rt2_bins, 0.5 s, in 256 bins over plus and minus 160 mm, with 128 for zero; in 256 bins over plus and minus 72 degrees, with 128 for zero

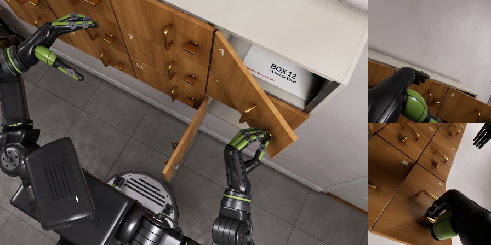R 363 -356 1425, 93 -36 1, 35 93 13, 4, tips 13 37 124, 19 55 125, 3 57 126, -13 50 122, -28 52 109. L 320 70 1533, 30 -92 -25, -89 -17 -42, 96, tips 15 12 123, 21 -106 124, 4 -106 125, -13 -107 122, -28 -104 102. Camera 112 -298 2163, 26 15 -95, 48 -88 -1

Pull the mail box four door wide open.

0 128 128 128 128 128 128 225 119 97 142 127 147 135 126 143 133 128 131 128 128 132 128 128 128 128 128 128 128 0 128 128 128 128 128 128 128 128 128 128 128 128 128 128 128
